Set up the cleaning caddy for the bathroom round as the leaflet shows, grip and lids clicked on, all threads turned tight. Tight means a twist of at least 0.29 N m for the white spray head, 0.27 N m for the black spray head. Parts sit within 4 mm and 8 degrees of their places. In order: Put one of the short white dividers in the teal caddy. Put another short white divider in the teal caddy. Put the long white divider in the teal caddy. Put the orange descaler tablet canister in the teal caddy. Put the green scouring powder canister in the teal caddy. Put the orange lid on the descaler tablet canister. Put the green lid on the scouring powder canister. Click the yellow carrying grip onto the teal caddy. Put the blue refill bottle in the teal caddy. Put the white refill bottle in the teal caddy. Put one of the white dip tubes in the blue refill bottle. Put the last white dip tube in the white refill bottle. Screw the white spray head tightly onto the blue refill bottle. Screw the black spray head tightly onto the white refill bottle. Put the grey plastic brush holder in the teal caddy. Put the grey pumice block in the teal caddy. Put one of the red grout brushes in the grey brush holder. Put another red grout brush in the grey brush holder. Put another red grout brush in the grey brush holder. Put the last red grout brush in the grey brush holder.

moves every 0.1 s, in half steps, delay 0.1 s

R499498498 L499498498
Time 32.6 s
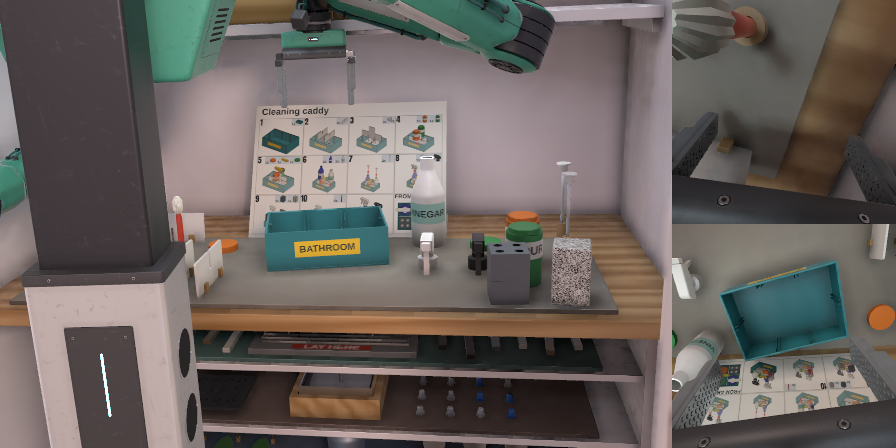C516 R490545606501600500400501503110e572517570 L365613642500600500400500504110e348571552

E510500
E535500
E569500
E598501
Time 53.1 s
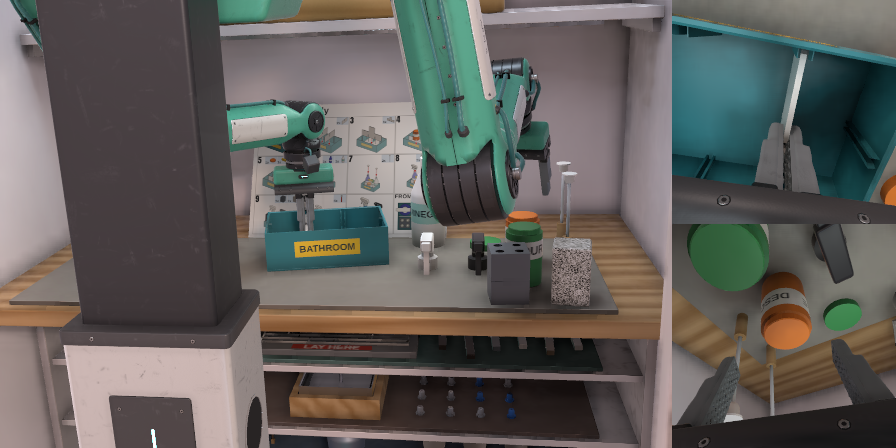C516 R576584587519590539410500544080e539553477 L480608612501600500400501495003e422543542

L498492498
L498466498
L493438493502500500500
L469430470504504499500
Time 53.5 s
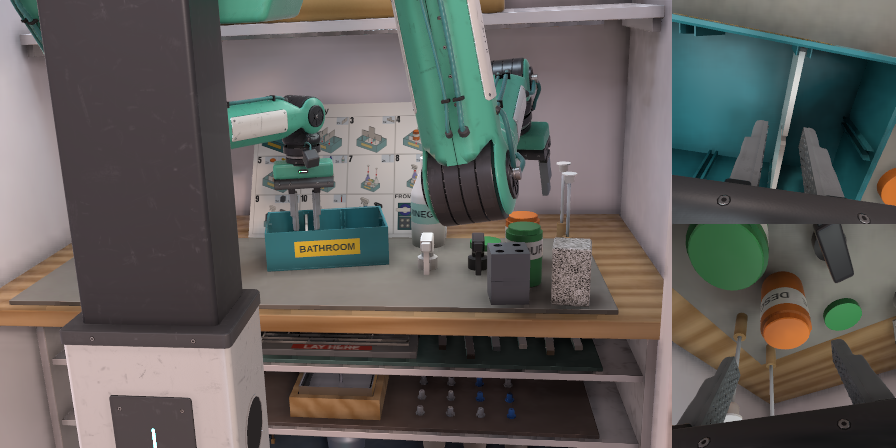C516 R576584587519590539410500544080e539553477 L480602612501600500400501495028e421543541

L439438447508508499500
L413454430510510498500
L399468424510510498500
L392484427510510500500
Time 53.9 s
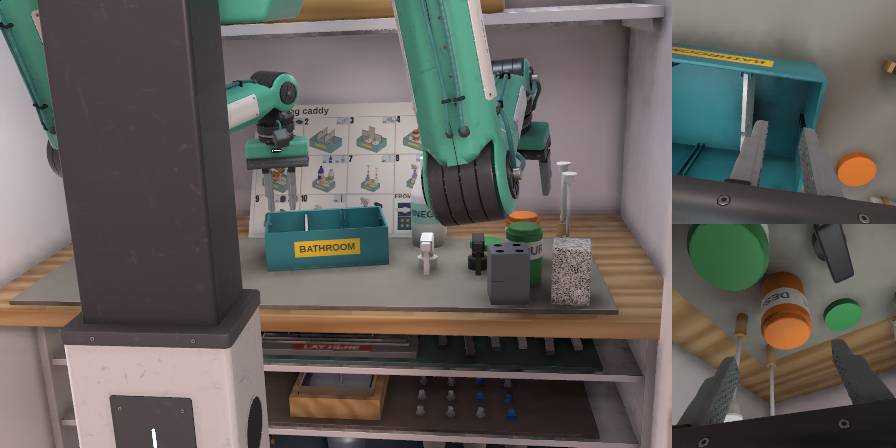C516 R576584587519590539410500544080e539553477 L465592599502600507400502501028e404551527

L385494433510510500500e380514427
L381498437510512500500
L381500439510512500500
L392500444510510500500
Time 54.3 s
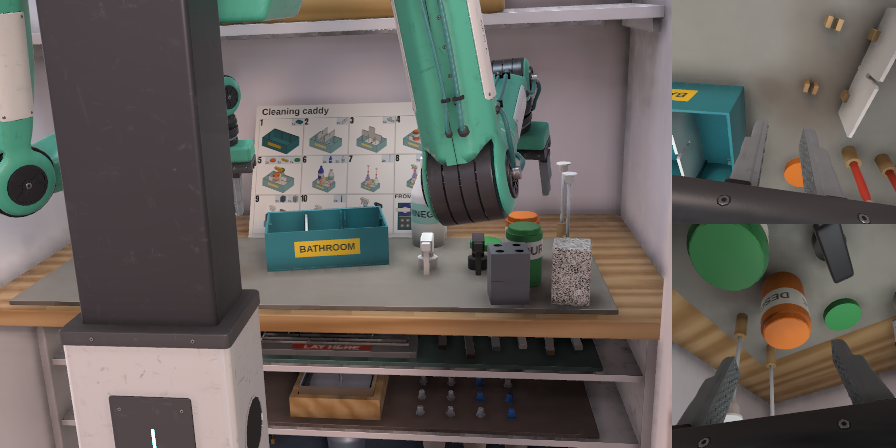C516 R576584587519590539410500544080e539553477 L442590586503599515400501510028e379552511

L405500450508508501500
L425500461506506501500
L445500472506504501500
L469498484
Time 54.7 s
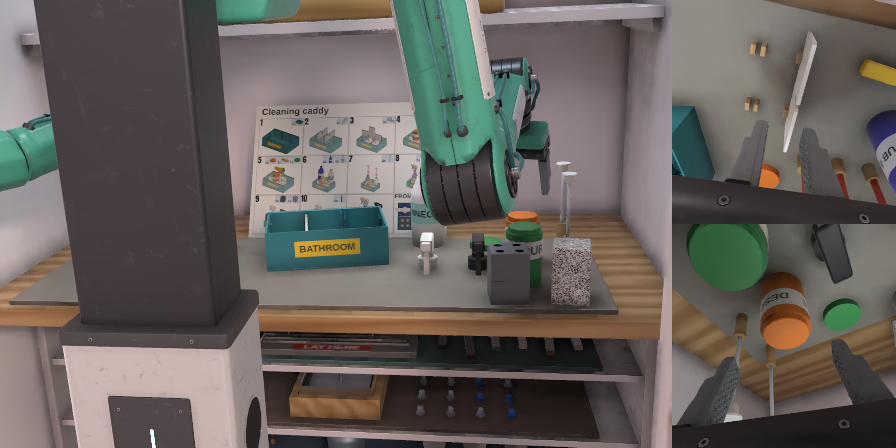C516 R576584587519590539410500544080e539553477 L426590577503598520401501514028e362548499

hold
hold
hold
hold
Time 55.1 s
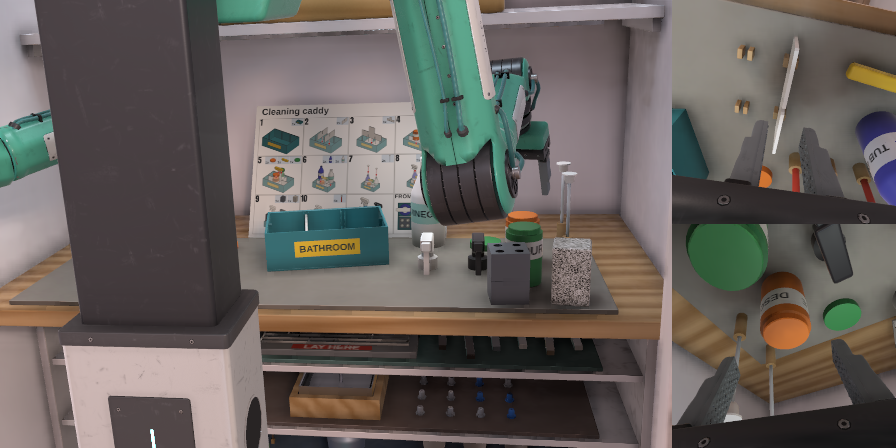C516 R576584587519590539410500544080e539553477 L425590577503598521401500515028e361547498

L501528504
L502558510
L502570514
L502566514
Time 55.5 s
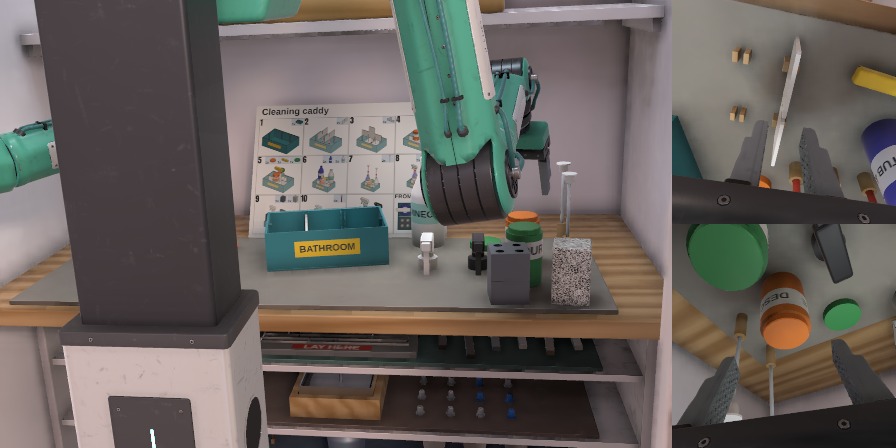C516 R576584587519590539410500544080e539553477 L425602579503598520401500514028e363548498

L502552510
L501538506
L498520502
hold
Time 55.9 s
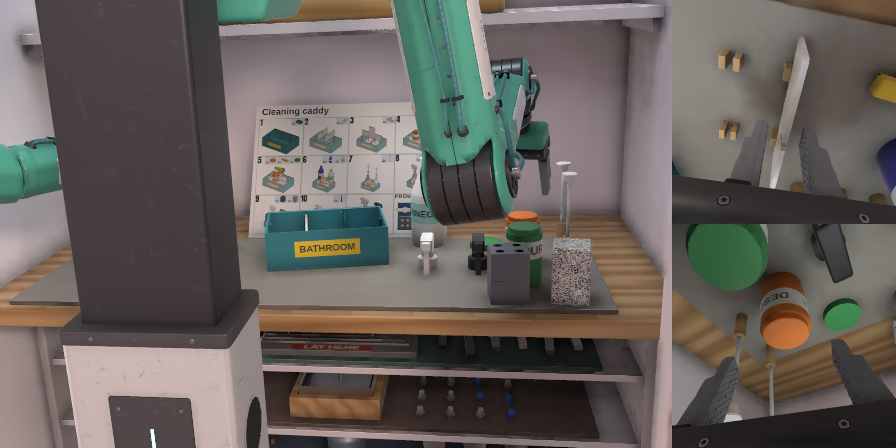C516 R576584587519590539410500544080e539553477 L425609581503598520401500514028e365549499

hold
L500498498
L500498498500502500472
hold
hold
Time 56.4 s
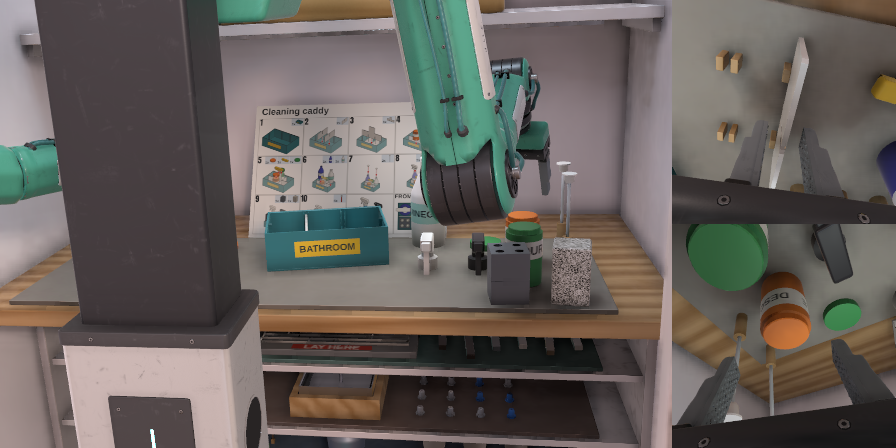C516 R576584587519590539410500544080e539553477 L425609581503598520401500515011e364548499

hold
L500494498
L500472498
L502444500
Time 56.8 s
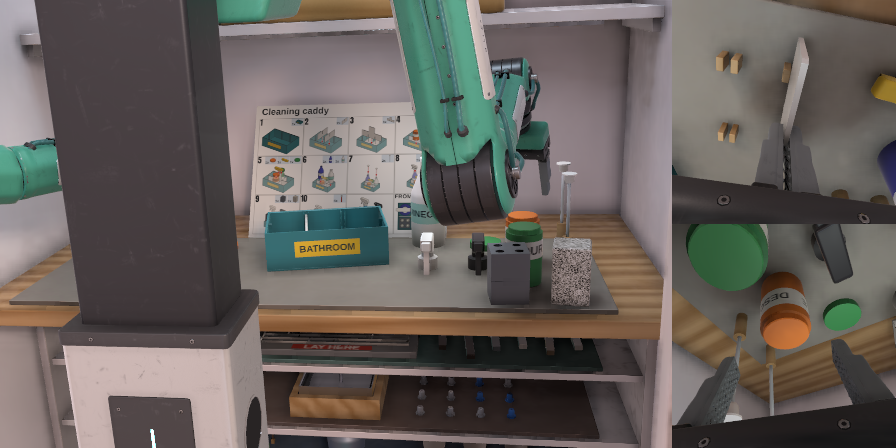C516 R576584587519590539410500544080e539553477 L425608581503598520401500515003e364548499

L510424502500498500500
L524418509
L552432522500496500500
L576452533500494500500
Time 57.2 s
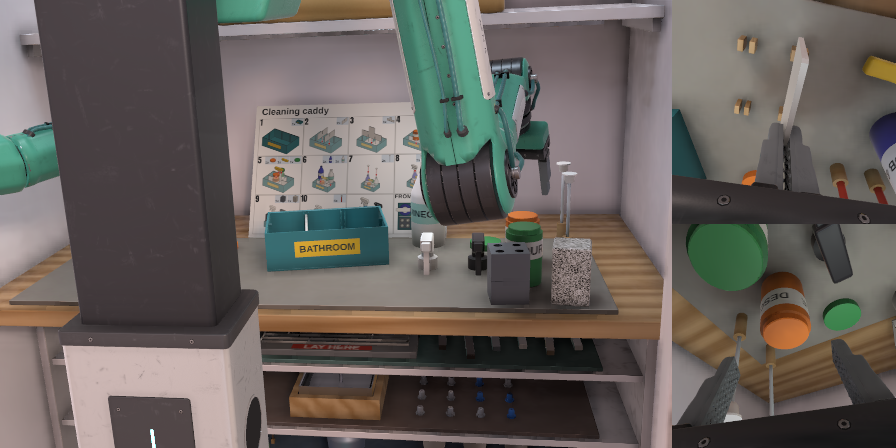C516 R576583587519590539410500544080e539553477 L430591583503598521401500514003e368550504

L591470537500492500500
L595476538500492500500
L595484538502492500500
L593490538502494500500e583500556
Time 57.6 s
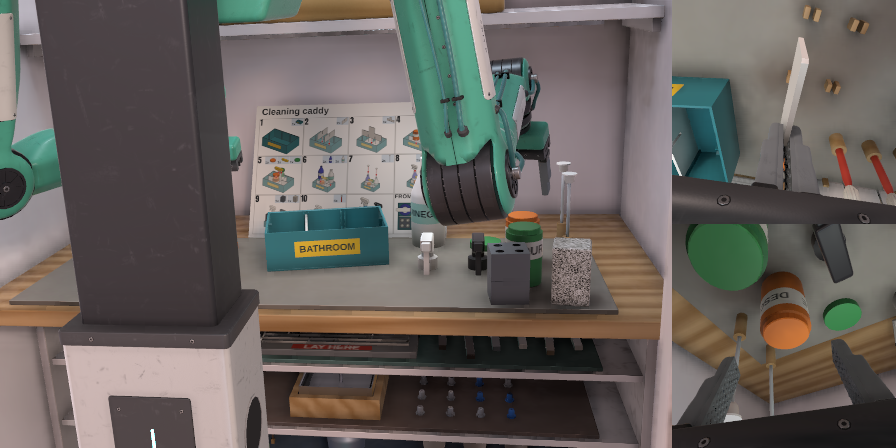C516 R576584587519590539410500544080e539553477 L447587591502598520400500509003e387553515

L593496538500494500500
L593496538500494498500
L593498538502492498500
L595498538502492500500
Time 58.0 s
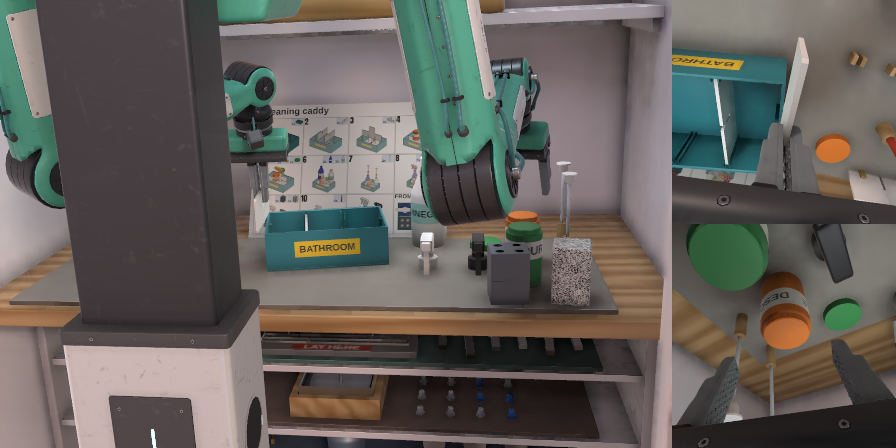C516 R576584587519590539410500544080e539553477 L467587599501598520400500504003e405551526

L593496538500494500500
L593496538500494498500e579470553
L589498537502494498500e562464563
L578500533502494500500e545460570
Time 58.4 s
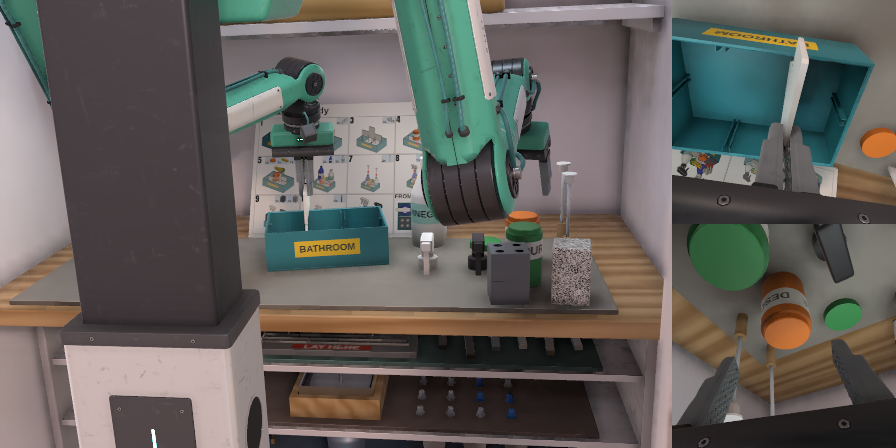C516 R576584587519590539410500544080e539553477 L489587609500598520400500498003e421545537

L561502527e530462564
L543506518500496498500e520470550
L519506507e508482529
L504500501
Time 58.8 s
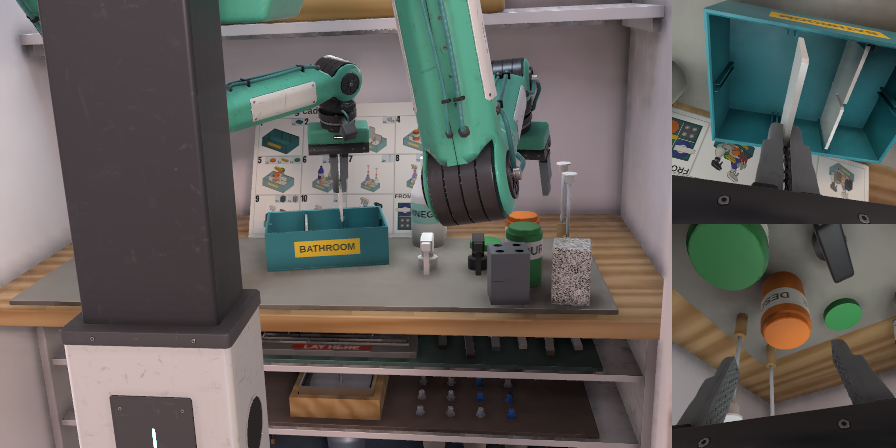C516 R576584587519590539410500544080e539553477 L499589614499598520400500495003e426539547

hold
hold
hold
hold
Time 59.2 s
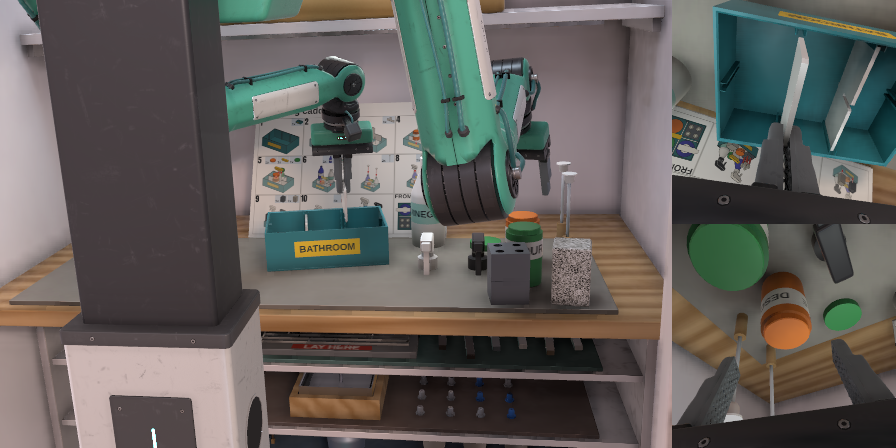C516 R576584587519590539410500544080e539553477 L499589614500598520400501495003e425539547

L498506498
L498514498
L497530496
L498542498
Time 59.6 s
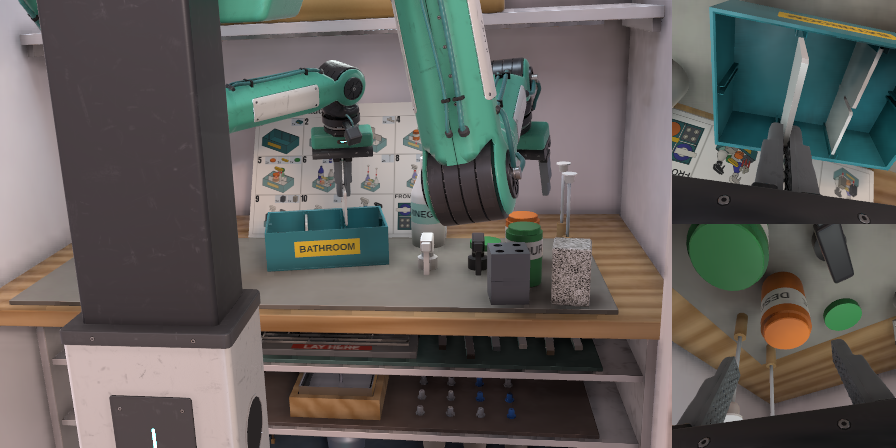C516 R576584587519590539410500544080e539553477 L499592614499598520400501495003e426539547

L498556498
L498560498e501496508
L498554498e495494517
L498540500e498492514
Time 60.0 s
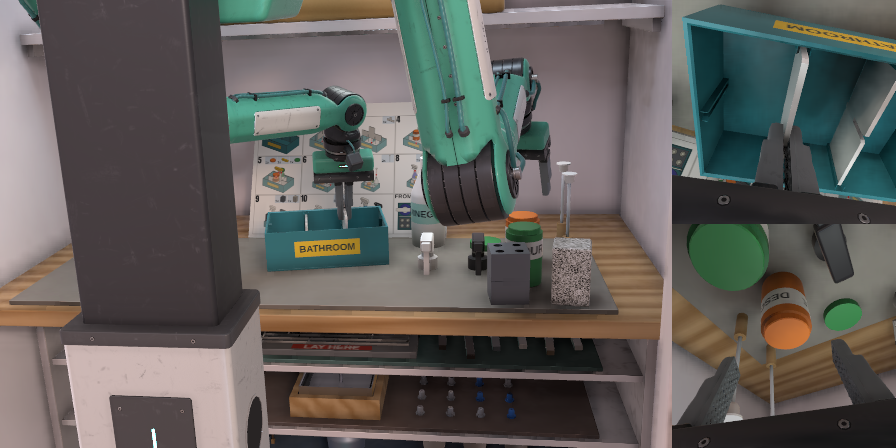C516 R576584587519590539410500544080e539553477 L499604614499598520400500495003e426538548

L498530498
L498522498
hold
L498504498
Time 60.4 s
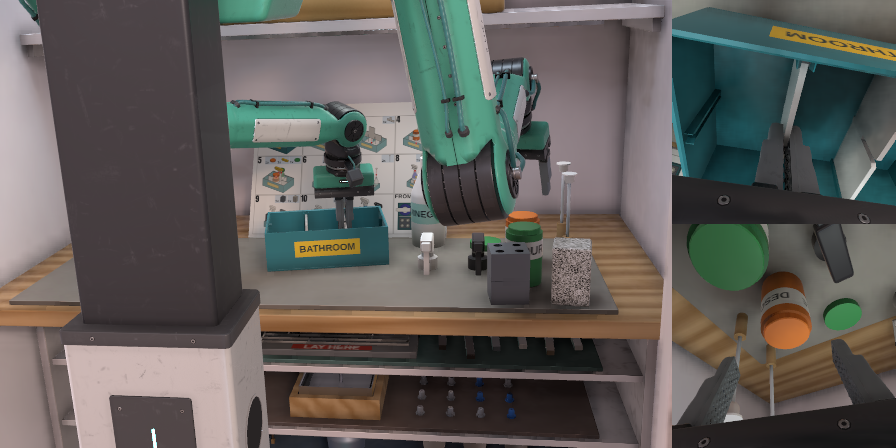C516 R576584587519590539410500544080e539553477 L499609614499598520400501495003e426538548

hold
hold
L498500498500500500527
L497492496
L499466492
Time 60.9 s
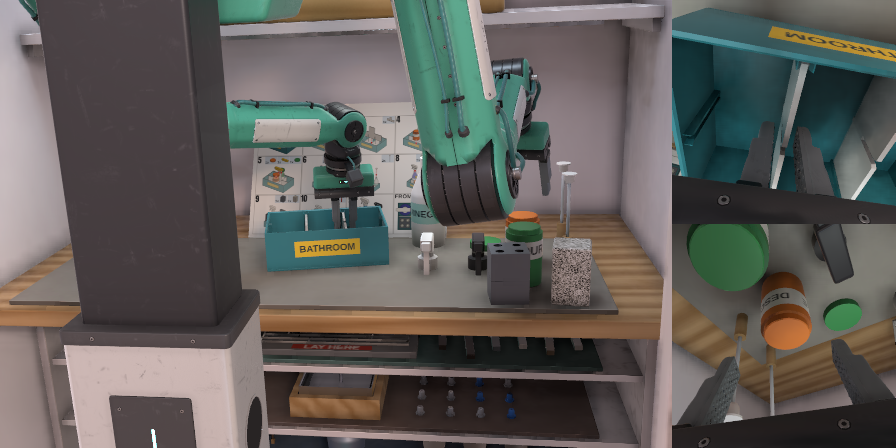C516 R576584587519590539410500544080e539553477 L499608613499598520400500495030e426538548

L495440491500498500500
L473422510500486500500
L451422536500472500500
L430430559498460502500
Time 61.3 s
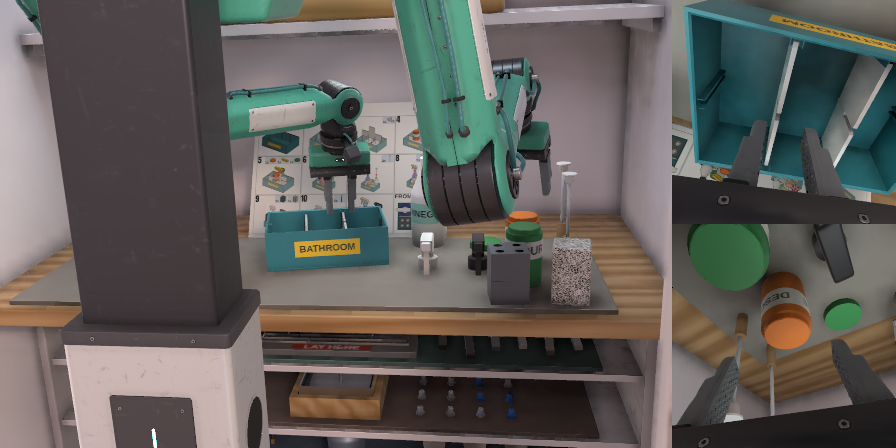C516 R576584587519590539410500544080e539553477 L494594616498598520401501485030e422539549

L413444568498452502500e477484536
L397458564499450504500e466490531
L385474552501450504500e459498520
L377488541501450504500
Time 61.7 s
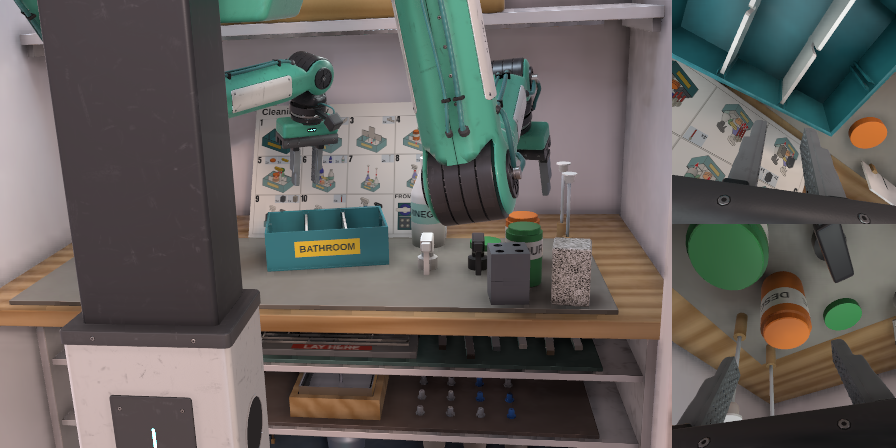C516 R576584587519590539410500544080e539553477 L474586629489598516412498452030e416537554

L372494536503452506500
L373498531503452506500
L374498533503452506500
L374498535505452505500
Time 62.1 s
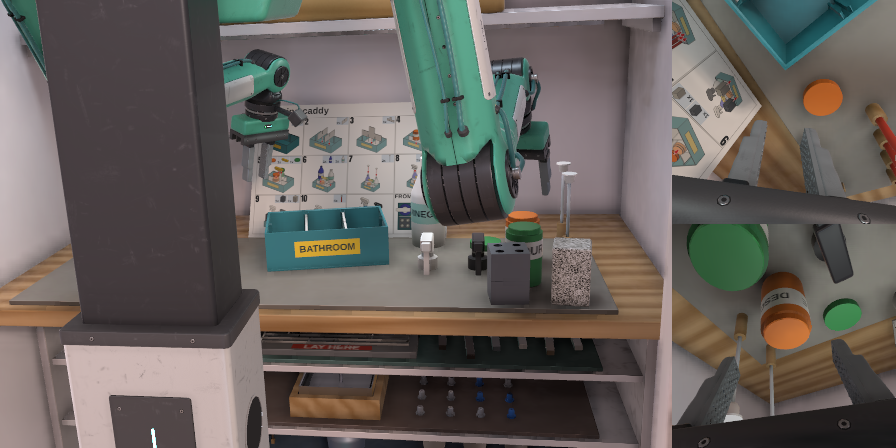C516 R576584587519590539410500544080e539553477 L448585636480597512434496425030e406539554

L374498535507454505500e453496511
L374498533507454507500e453494511
L377496531507456507500e460492514
L389498527507460507500e468490515
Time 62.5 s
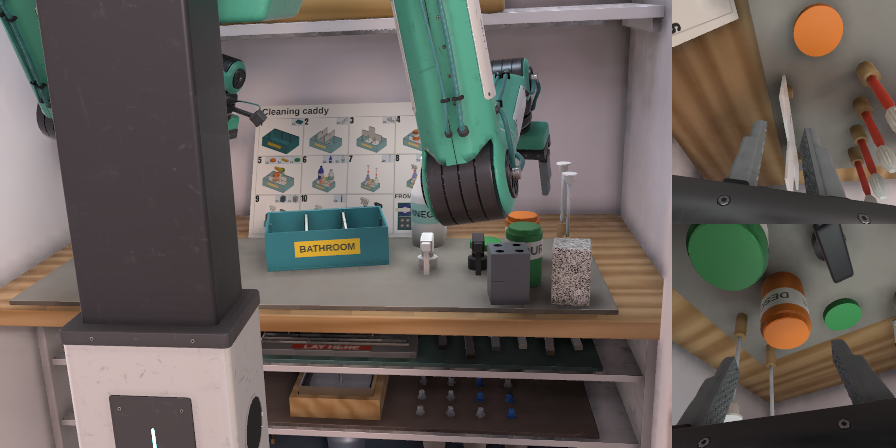C516 R576584587519590539410500544080e539553477 L422585643473596509462498407030e396538556

L399498526507464507500e472488516
L422498520505472507500e480488515
L441498513503478506500
L469498507
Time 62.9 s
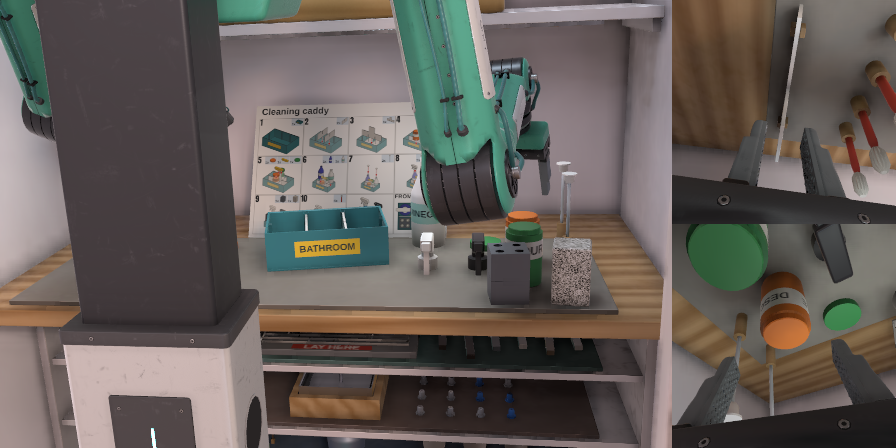C516 R576584587519590539410500544080e539553477 L404585648467594505484500401030e391536558

hold
L500496498
hold
L498502498
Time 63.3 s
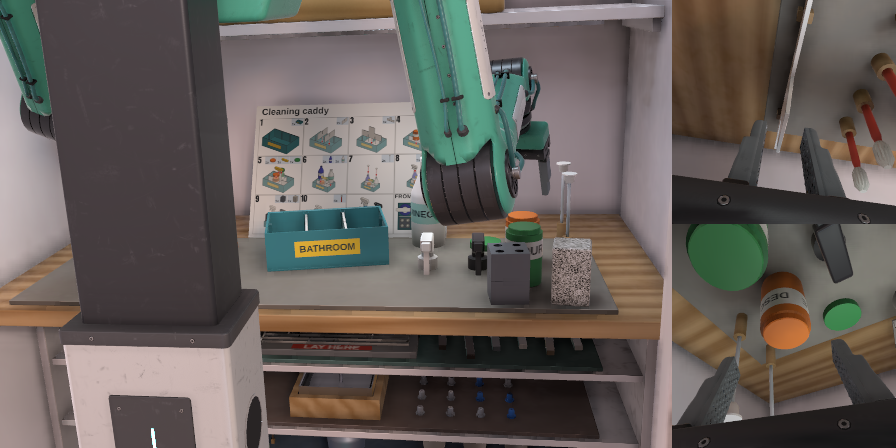C516 R576584587519590539410500544080e539553477 L403584648466594505485500401030e391536558

L490526498
L482552499
L475566498
L476564500
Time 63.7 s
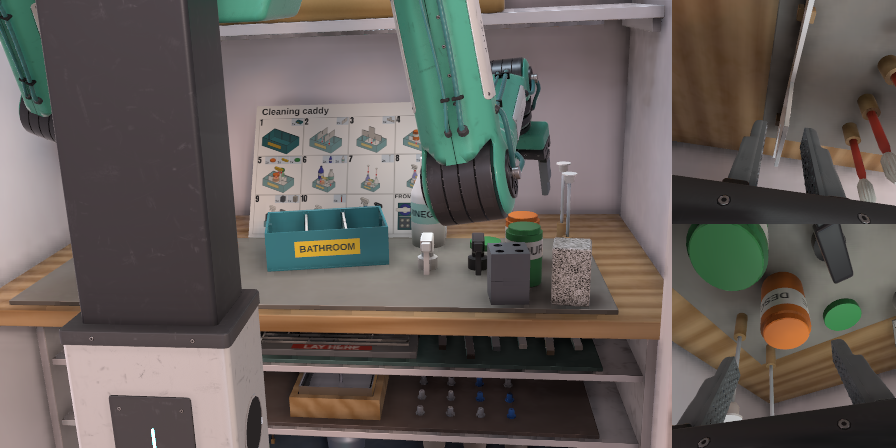C516 R576584587519590539410500544080e539553477 L400594649466594505485500401030e391536558

L480552499
L486536500
L492518499
hold
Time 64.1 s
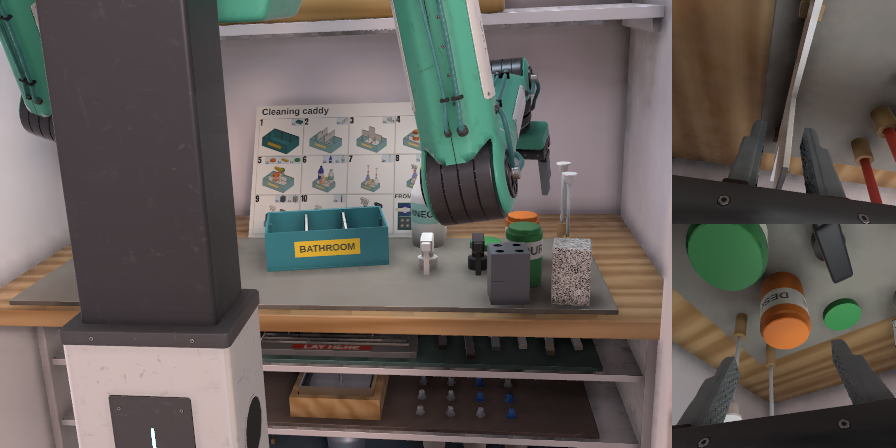C516 R576584587519590539410500544080e539553477 L397602649466594505485500401030e391536558

L500498498
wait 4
L502496498
hold
hold
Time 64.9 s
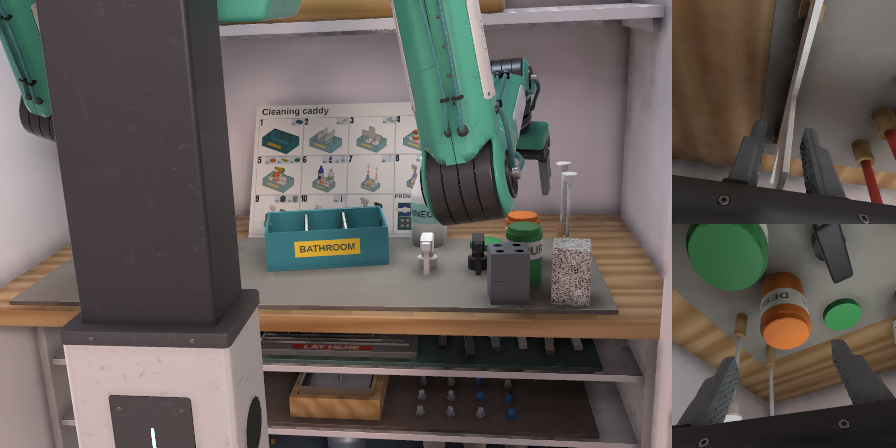C516 R576584587519590539410500544080e539553477 L397602649466594505485500401030e391536558

hold
L500498498500498500470
hold
hold
hold
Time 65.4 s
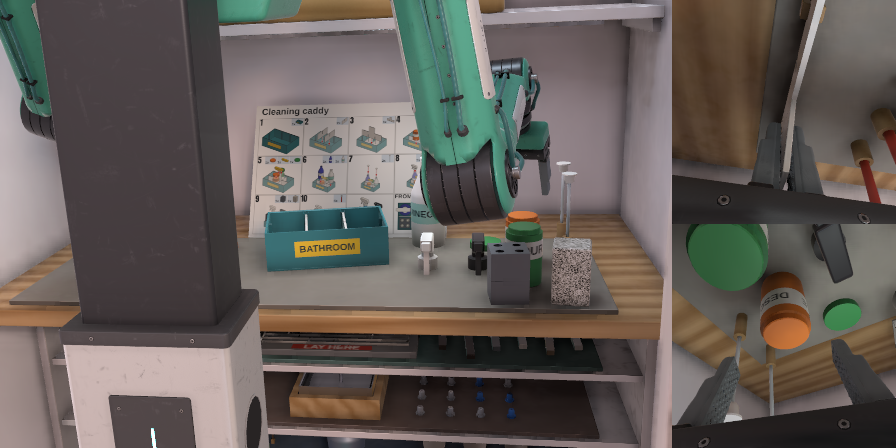C516 R576584587519590539410500544080e539552477 L397602648466594504486499401004e391536558

L498498502
hold
L498482502
L498454502
L506426497504508499500
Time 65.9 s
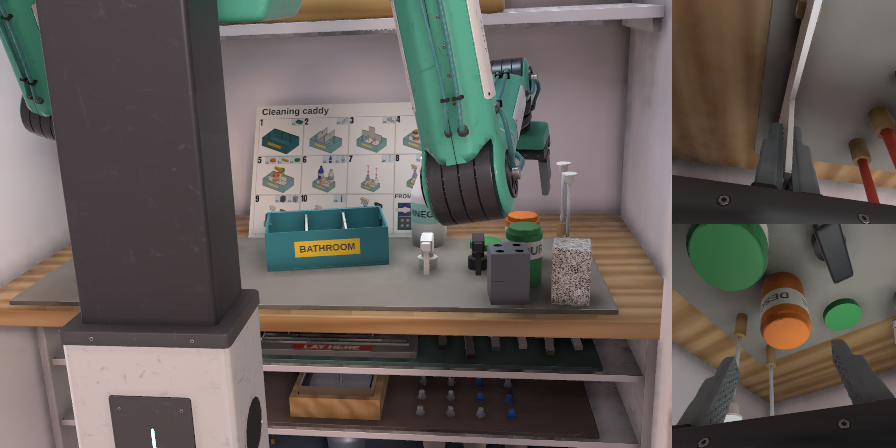C516 R576584587519590539410500544080e539553477 L397600648466594504486499401003e390536558

L519414489504522499500e473508484
L538430470500542500500e468514477
L560458458498564500500
L575482450498578500500
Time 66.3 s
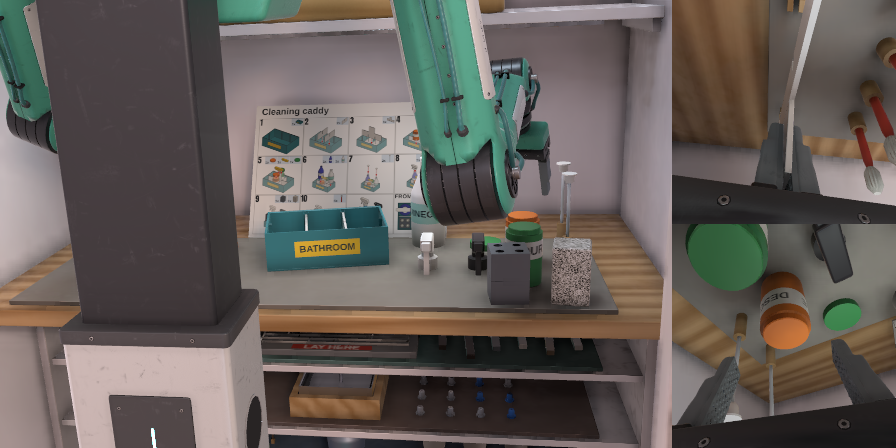C516 R576584587519590539410500544080e539553477 L403585645468594512465500406003e384539552

L583490449500584500500
L585492449500584500500
L585492447500584500500e464502477
L585492447500584498500e463498485
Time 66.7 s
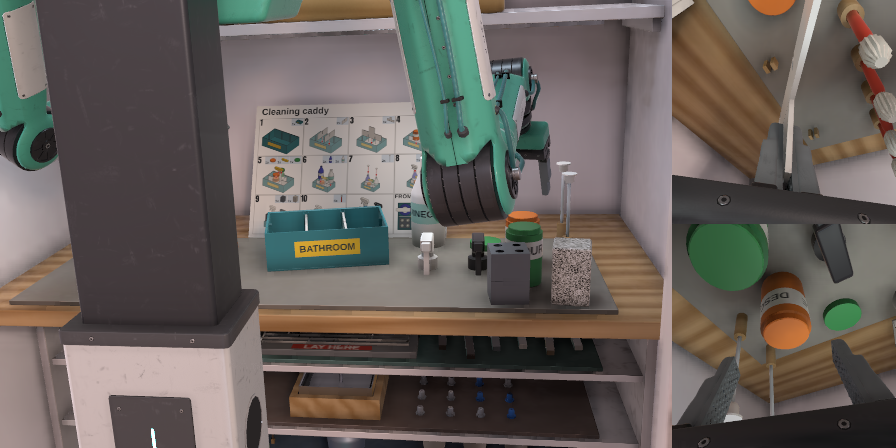C516 R576584587519590539410500544080e539553477 L423583634482594530414500448003e377542544

L587494444498586498500e466496491
L587494446498584500500e474494500
L587492448500582500500e479490509
L592490454500584498500
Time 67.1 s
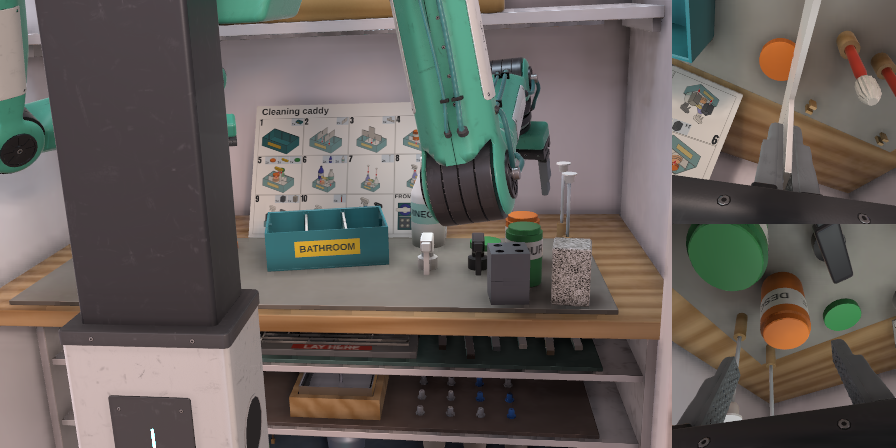C516 R576584587519590539410500544080e539553477 L441582623502594534400500506003e371541544

L593490460500584498500
L596492467500584500500
L599492475500584500500
L602492480500586498500
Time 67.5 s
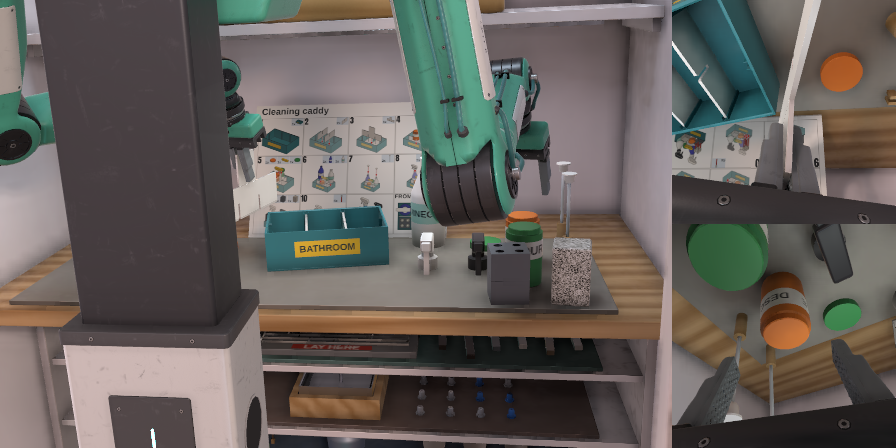C516 R576584587519590539410500544080e539553477 L458581617519594529417500555003e373538551

L601492483500584498500
L597492485500580500500
L593492486500578500500
L579496488500568498500
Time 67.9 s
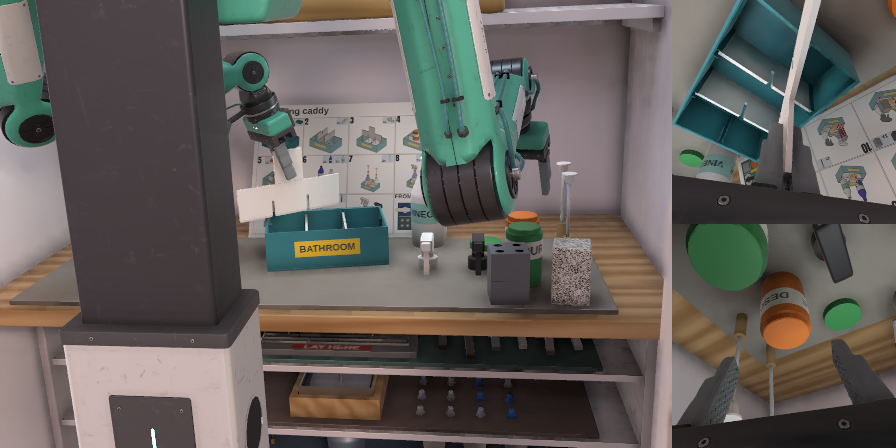C516 R576584587519590539410500544080e539553477 L479580614532594513462501592003e383532562

L559504489500554498500
L535504493500534500500
L514500496500514500500
L502498498
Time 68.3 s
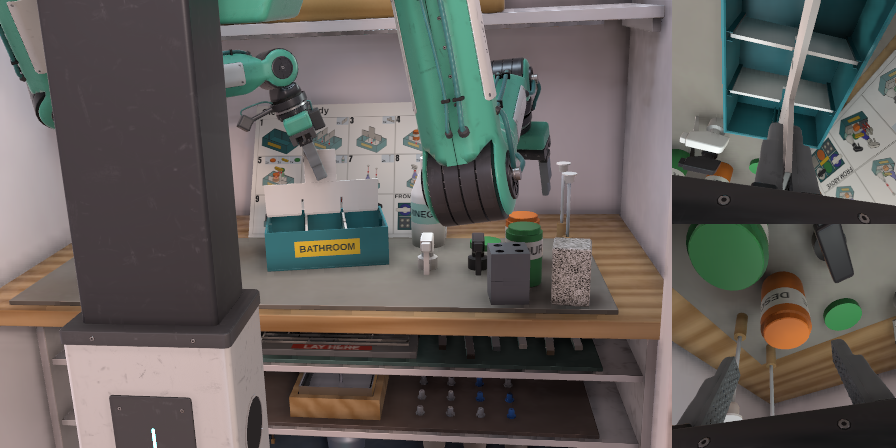C516 R576584587519590539410500544080e539553477 L491581612535594501495501600003e391529567

hold
hold
hold
L500504498
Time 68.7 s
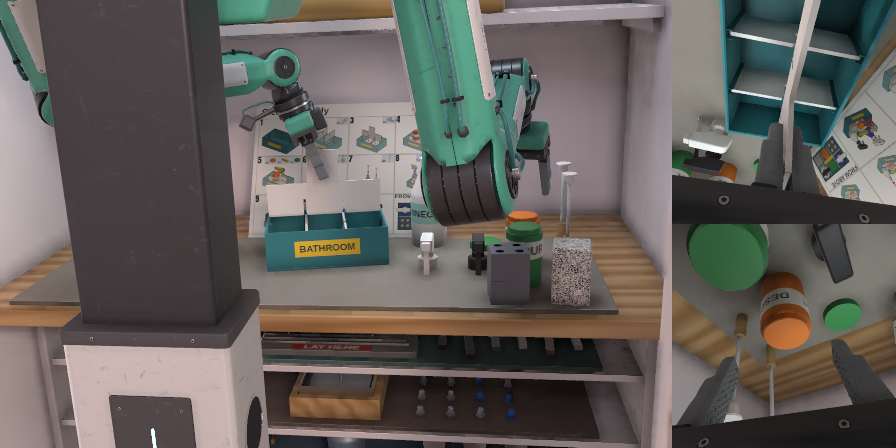C516 R576584587519590539410500544080e539553477 L491581612536593501495501600003e391529567

L500514498
L498530498
L498542498502502500500
L497556496
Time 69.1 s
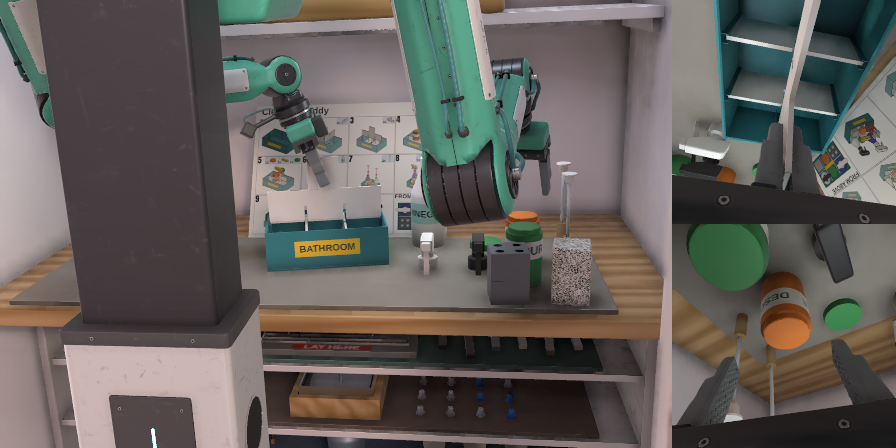C516 R576584587519590539410500544080e539553477 L491588612535593501495500600003e392531566

L500560498500500500500
L498552498
L498540498
L498530498
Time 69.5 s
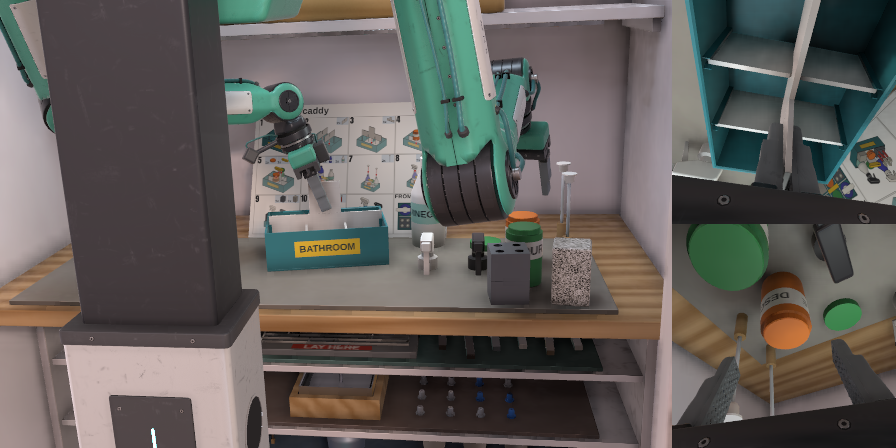C516 R576584587519590539410500544080e539553477 L491598612535594501495501600003e394533563

L500520498
L498510498
hold
hold
